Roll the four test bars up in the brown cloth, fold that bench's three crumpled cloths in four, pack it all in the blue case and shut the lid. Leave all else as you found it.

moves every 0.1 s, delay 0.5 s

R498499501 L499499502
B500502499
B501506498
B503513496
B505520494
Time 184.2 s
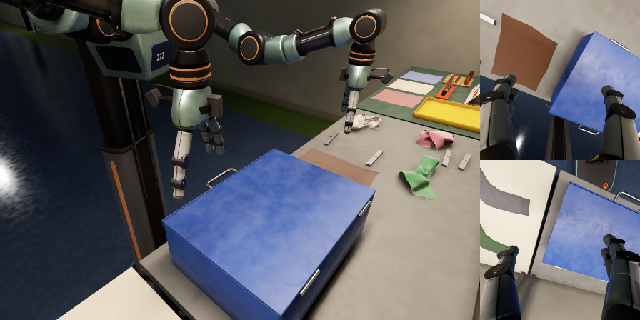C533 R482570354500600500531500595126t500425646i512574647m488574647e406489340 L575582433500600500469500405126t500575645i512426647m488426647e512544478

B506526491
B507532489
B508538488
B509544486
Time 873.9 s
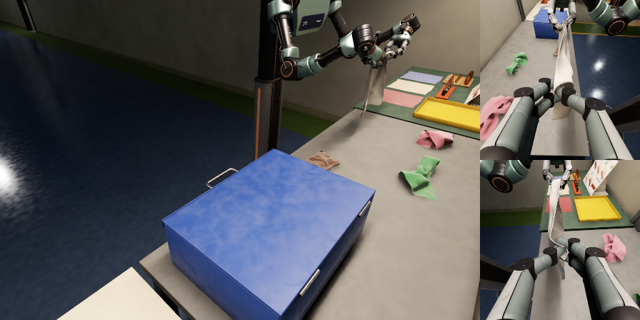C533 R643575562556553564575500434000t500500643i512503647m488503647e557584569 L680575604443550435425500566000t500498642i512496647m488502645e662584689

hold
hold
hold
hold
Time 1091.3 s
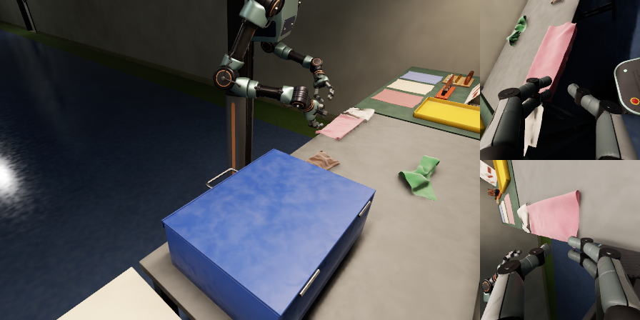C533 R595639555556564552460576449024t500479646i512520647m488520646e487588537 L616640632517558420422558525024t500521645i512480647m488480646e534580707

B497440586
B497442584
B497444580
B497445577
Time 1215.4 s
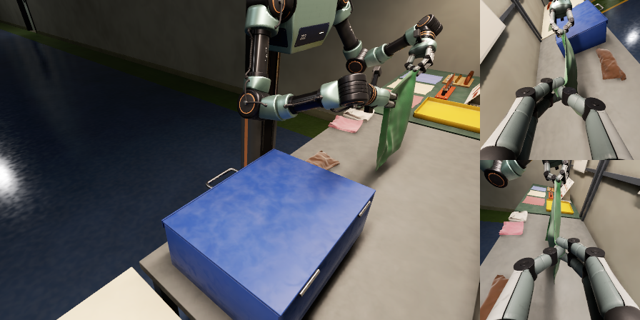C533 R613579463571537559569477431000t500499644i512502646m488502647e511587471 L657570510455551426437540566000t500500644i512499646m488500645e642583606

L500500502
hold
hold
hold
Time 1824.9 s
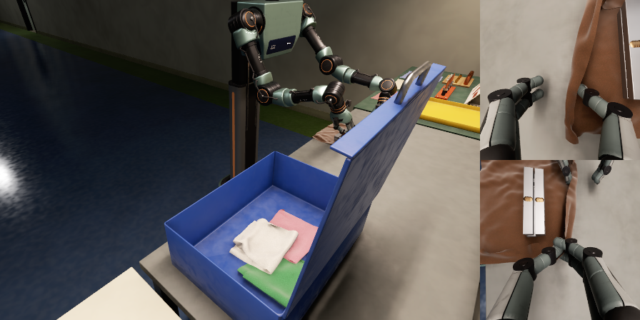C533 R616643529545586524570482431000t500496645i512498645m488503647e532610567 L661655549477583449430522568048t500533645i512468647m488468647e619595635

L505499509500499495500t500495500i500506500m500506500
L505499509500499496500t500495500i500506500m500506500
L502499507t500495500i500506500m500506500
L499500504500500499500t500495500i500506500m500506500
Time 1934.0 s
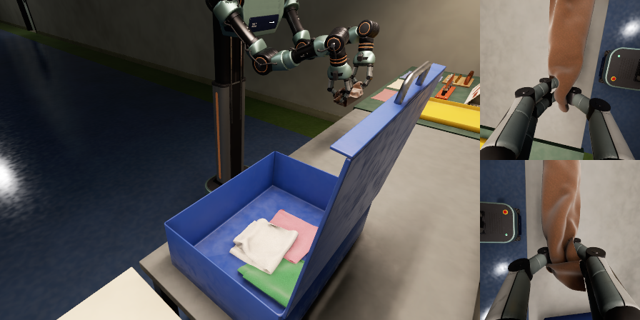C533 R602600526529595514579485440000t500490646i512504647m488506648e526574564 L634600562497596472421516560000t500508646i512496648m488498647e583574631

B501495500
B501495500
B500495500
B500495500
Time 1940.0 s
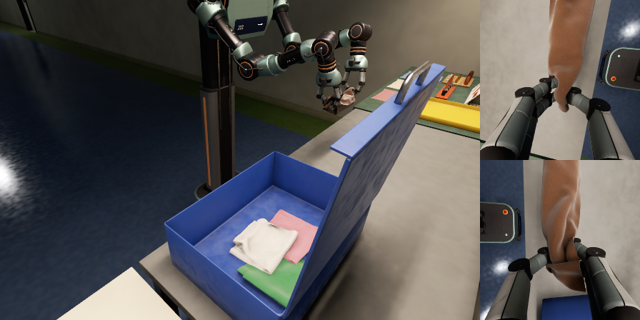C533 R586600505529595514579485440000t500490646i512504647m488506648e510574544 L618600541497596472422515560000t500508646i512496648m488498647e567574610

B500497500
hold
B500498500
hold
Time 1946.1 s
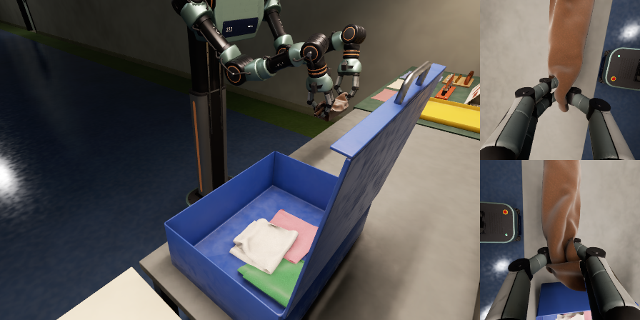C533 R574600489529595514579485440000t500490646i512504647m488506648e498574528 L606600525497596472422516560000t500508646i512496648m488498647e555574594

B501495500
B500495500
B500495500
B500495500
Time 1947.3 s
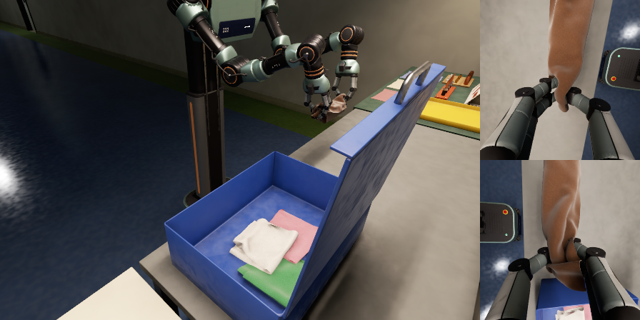C533 R570600485529595514579485440000t500490646i512504647m488506648e495574523 L602600521497596472422516560000t500508646i512496648m488498647e551574590

B501495500
B501494500
B500495500
B500495500
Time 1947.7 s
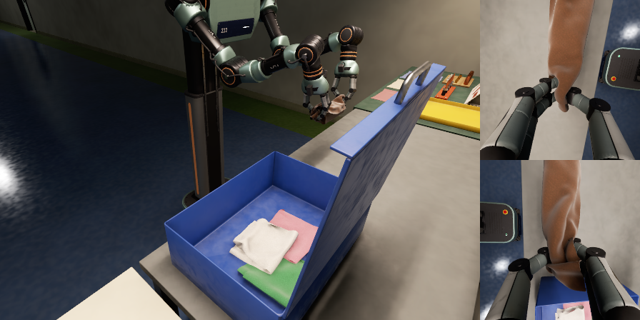C533 R568600483529595514579485440000t500490646i512504647m488506648e493574521 L601600519497596472422516560000t500508646i512496648m488498647e550574588

B500495500
B501495500
B500496500
B500497500
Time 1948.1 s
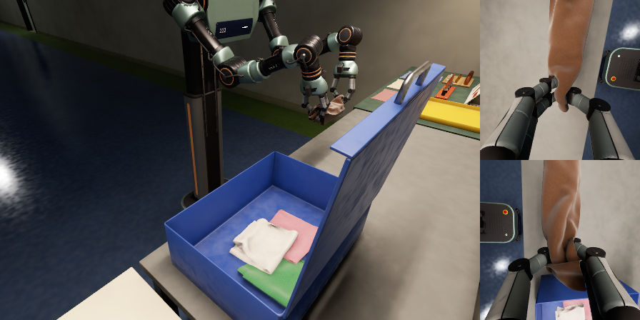C533 R567600481529595514579485440000t500490646i512504647m488506648e492574520 L600600517497596472422515560000t500508646i512496648m488498647e548574586

B500497500
B501497500
B500496500
hold
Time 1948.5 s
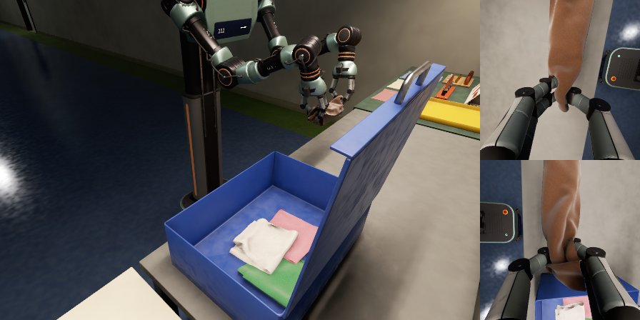C533 R566600480529595514579485440000t500490646i512504647m488506648e491574518 L598600515497596472422516560000t500508646i512496648m488498647e547574585

B500498500
B501498500
hold
hold
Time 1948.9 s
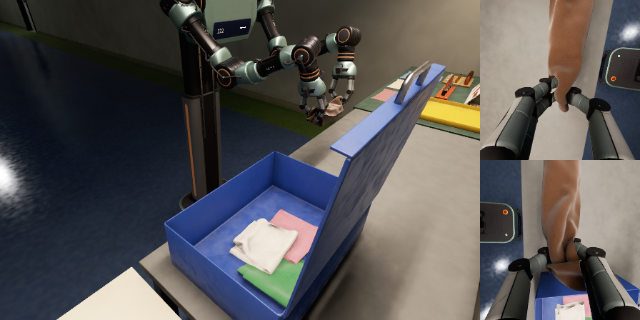C533 R565600479529595514579485440000t500490646i512504647m488506648e490574517 L597600514497596472422516560000t500508646i512496648m488498647e546574583

hold
hold
B500499500
hold
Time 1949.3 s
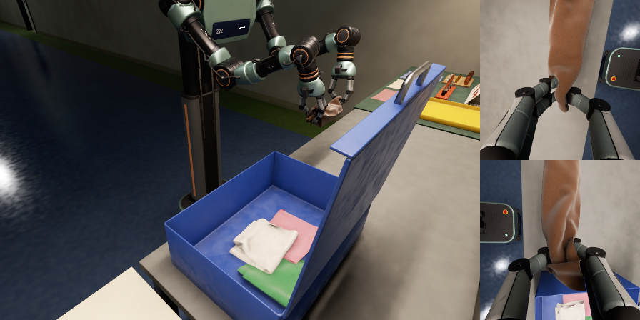C533 R564600478529595514579485440000t500490646i512504647m488506648e489574516 L597600514497596472422516560000t500508646i512496648m488498647e546574583

hold
B500499500
B500498500
B500497500
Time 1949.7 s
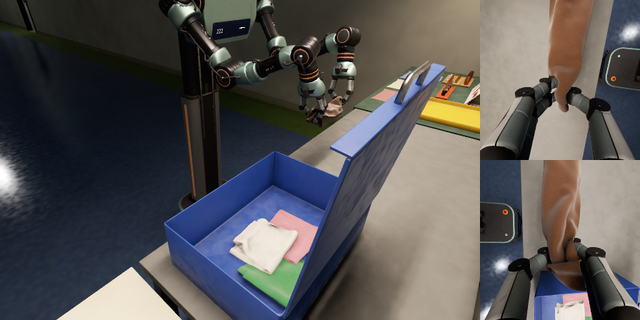C533 R565600478529595514579485440000t500490646i512504647m488506648e489574516 L597600513497596472422516560000t500508646i512496648m488498647e546574583

B500497500
B500497500
B500497500
B500496500
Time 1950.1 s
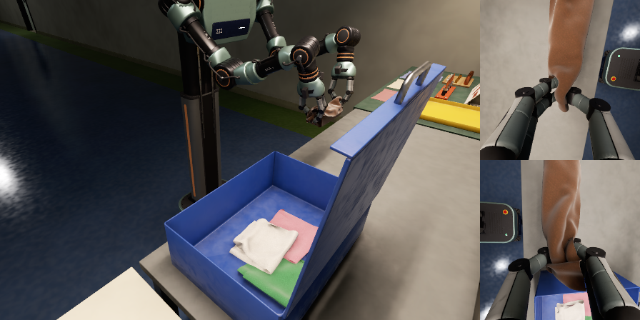C533 R564600477529595514579485440000t500490646i512504647m488506648e489574516 L596600513497596472422515560000t500508646i512496648m488498647e545574582

B501496500
B501496500
B500495500
B500495500
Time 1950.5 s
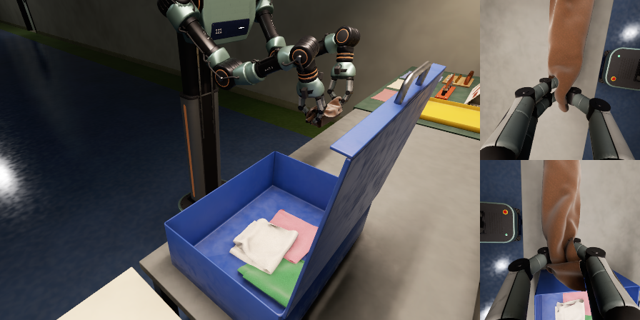C533 R563600476529595514579485440000t500490646i512504647m488506648e488574515 L596600512497596472422516560000t500508646i512496648m488498647e545574581

B500495500
B501495500
B500494500
B500495500
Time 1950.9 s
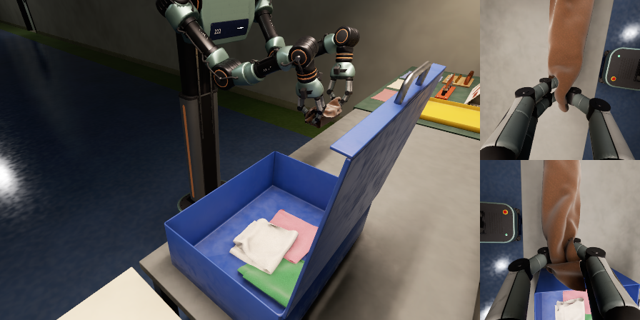C533 R563600475529595514579485440000t500490646i512504647m488506648e487574513 L595600511497596472422515560000t500508646i512496648m488498647e544574580

B500495500
B501494500
B501494500
B500495500
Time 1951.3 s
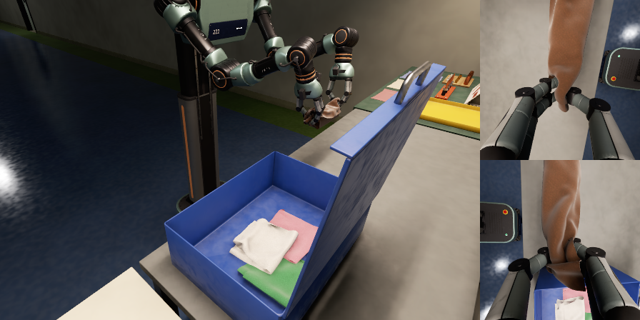C533 R561600473529595514579485440000t500490646i512504647m488506648e486574512 L593600509497596472422516560000t500508646i512496648m488498647e542574578

B500495500
B500494500
B501494500
Ri500475485 B501495500
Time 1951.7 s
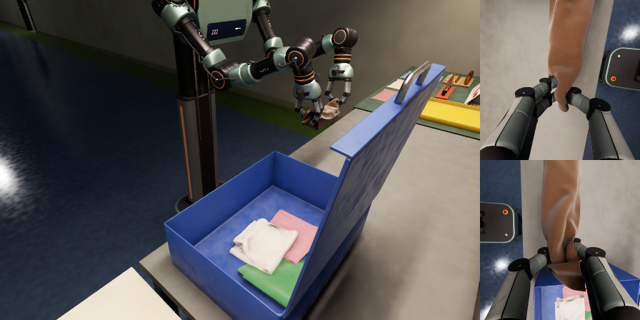C533 R560600471529595514579485440000t500490646i512504647m488506648e484574510 L592600507497596472422516560000t500508646i512496648m488498647e541574576

B500495500
B500495500
B500495500
B501495500
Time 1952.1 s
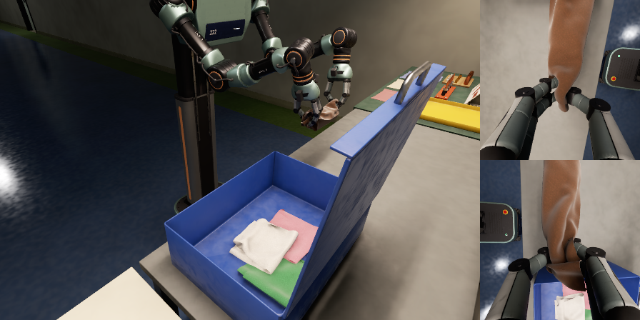C533 R558600470529595514579485440000t500490646i512504647m488506648e483574508 L590600505497596472422516560000t500508646i512496648m488498647e539574574

B500495500
B500496500
B500496499
B501497500
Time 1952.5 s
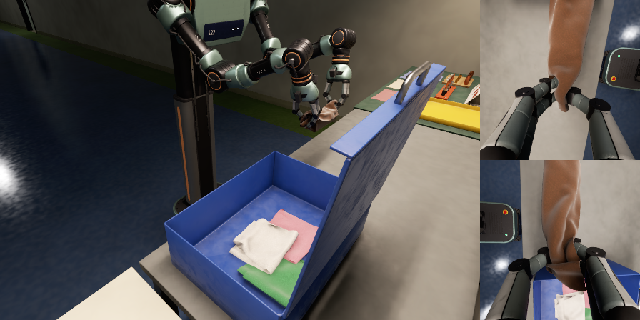C533 R557600468529595514579485440000t500490646i512504647m488506648e481574506 L589600504497596472422516560000t500508646i512496648m488498647e538574573

B501497500
B500497500
hold
B500498500
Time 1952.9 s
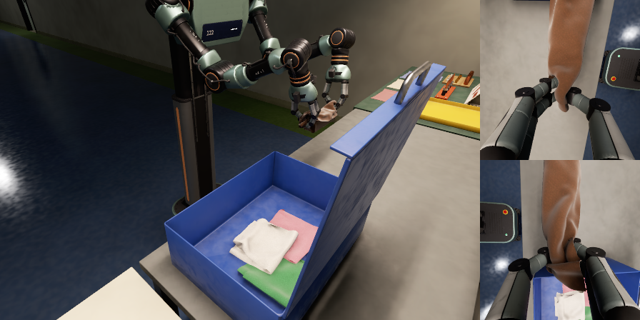C533 R556600466529595514579485440000t500490646i512504647m488506648e480574505 L588600502497596472422515560000t500508646i512496648m488498647e537574571

hold
B500498500
hold
hold
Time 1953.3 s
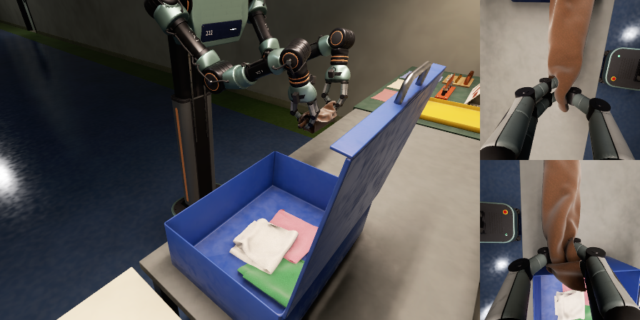C533 R555600465529595514579485440000t500490646i512504647m488506648e479574504 L587600501497596472422515560000t500508646i512496648m488498647e536574570

hold
hold
B500499500
hold
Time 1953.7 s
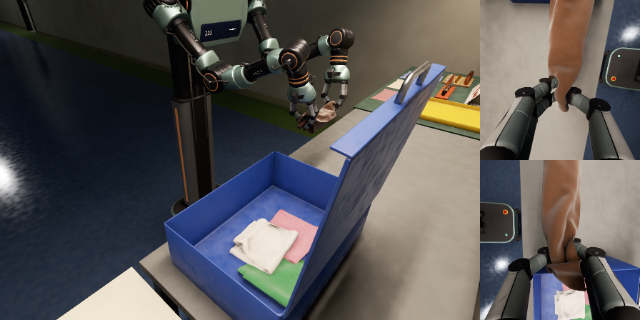C533 R554600465529595514579485440000t500490646i512504647m488506648e479574503 L587600501497596472422515560000t500508646i512496648m488498647e536574570

B500498500
B500498500
B501497500
B501497500
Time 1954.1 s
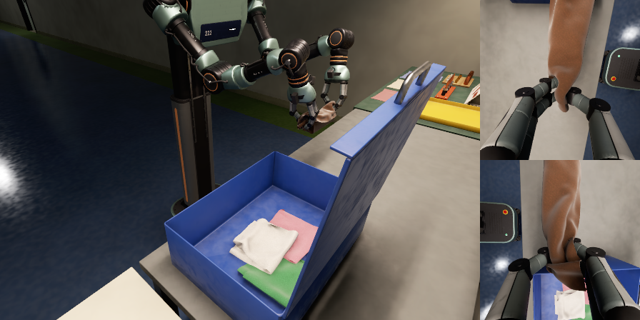C533 R554600465529595514579485440000t500490646i512504647m488506648e479574503 L587600500497596472422516560000t500508646i512496648m488498647e536574570

B500497500
B500497500
B500496500
B500496500
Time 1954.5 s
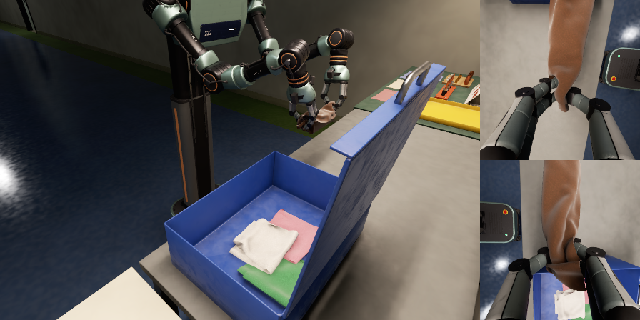C533 R554600464529595514579485440000t500490646i512504647m488506648e479574503 L586600500497596472422516560000t500508646i512496648m488498647e535574569

B500496500
B501495500
B501495500
B500495500
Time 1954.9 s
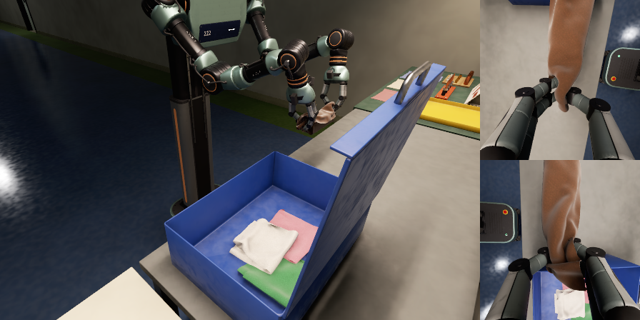C533 R553600463529595514579485440000t500490646i512504647m488506648e478574502 L585600499497596472422516560000t500508646i512496648m488498647e534574568

B500495500
B500494500
B501495500
B500495500
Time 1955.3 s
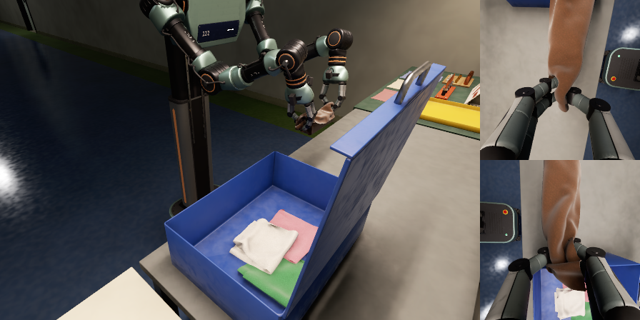C533 R552600462529595514579485440000t500490646i512504647m488506648e477574500 L584600497497596472422516560000t500508646i512496648m488498647e533574566

B500494500
B500494500
B501494500
B501495500
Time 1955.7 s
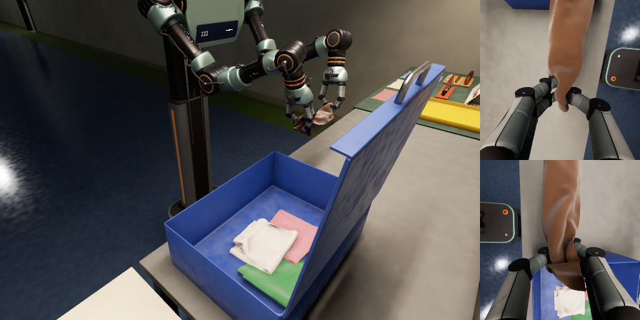C533 R550600460529595514579485440000t500490646i512504647m488506648e475574498 L583600496497596472422516560000t500508646i512496648m488498647e532574565

B501494500
B500495500
B500495500
B500495500
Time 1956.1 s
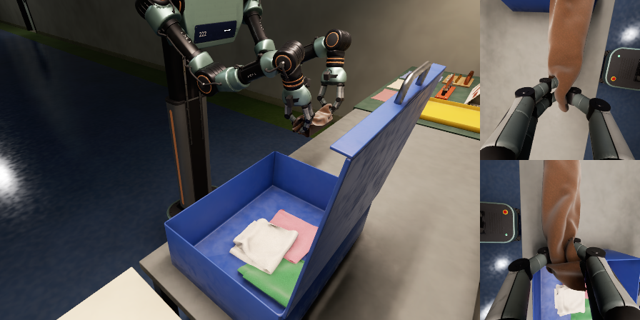C533 R549600458529595514579485440000t500490646i512504647m488506648e474574496 L581600494497596472422516560000t500508646i512496648m488498647e530574563

B500495500
B500495500
B501495500
B501496500
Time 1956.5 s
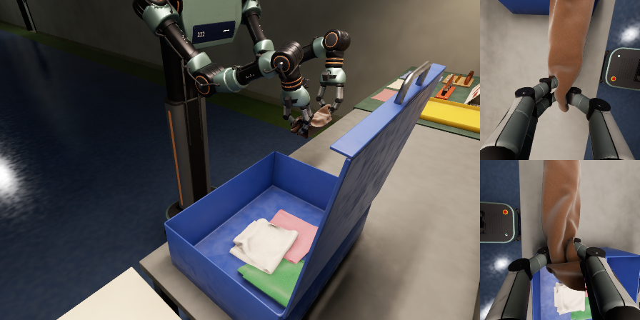C533 R548600456529595514579485440000t500490646i512504647m488506648e472574495 L580600492497596472422515560000t500508646i512496648m488498647e529574561

B500496500
B500497500
B500497500
B500497500
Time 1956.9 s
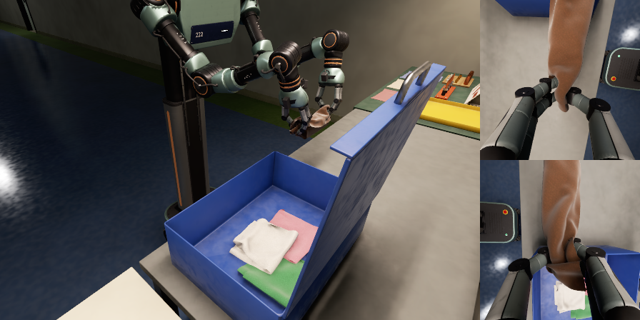C533 R546600454529595514579485440000t500490646i512504647m488506648e471574493 L579600490497596472422516560000t500508646i512496648m488498647e528574559

hold
B500498500
hold
B501498500
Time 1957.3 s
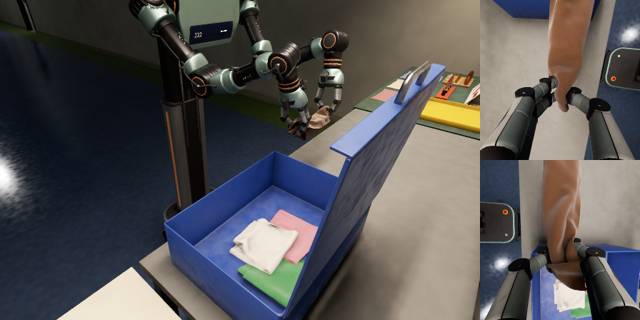C533 R545600453529595514579485440000t500490646i512504647m488506648e470574492 L578600489497596472422516560000t500508646i512496648m488498647e527574558

hold
hold
hold
hold
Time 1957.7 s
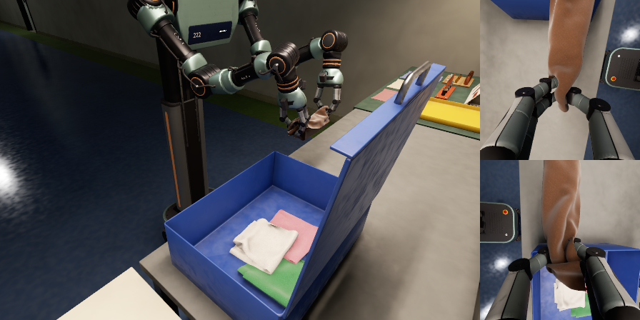C533 R545600452529595514579485440000t500490646i512504647m488506648e469574491 L577600488497596472422515560000t500508646i512496648m488498647e526574558

B500499500
hold
B500498500
hold
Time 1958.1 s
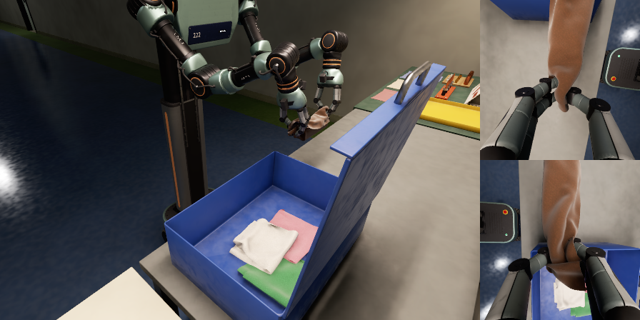C533 R545600452529595514579485440000t500490646i512504647m488506648e469574491 L577600488497596472422515560000t500508646i512496648m488498647e526574557

B500497500
B500497500
B500496500
B500497500
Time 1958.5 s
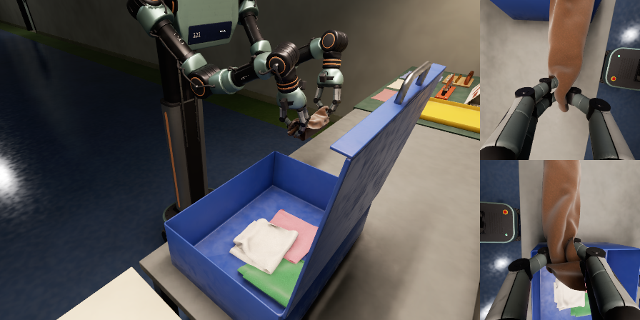C533 R545600452529595514579485440000t500490646i512504647m488506648e469574491 L577600488497596472422516560000t500508646i512496648m488498647e526574557

B500496500
B500496500
B501496500
B501496500
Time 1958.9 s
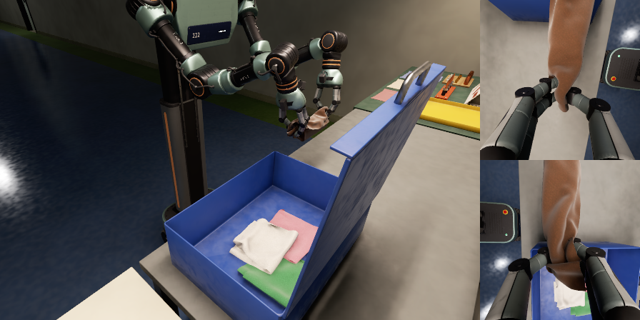C533 R544600451529595514579485440000t500490646i512504647m488506648e468574490 L576600487497596472422515560000t500508646i512496648m488498647e525574556

B500495500
B500494500
B500495500
B501495500
